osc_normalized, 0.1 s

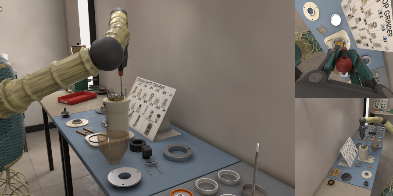R 676 -99 400, -2 -2 -100, 78 -63 0, 30. Base. Camera 151 -1365 594, 46 85 -27, 88 -48 -1

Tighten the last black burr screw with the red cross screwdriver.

[-0.001, 0.001, -0.002, 0.000, -0.001, -0.100, 1.00, 0.000, 0.000, 0.000]
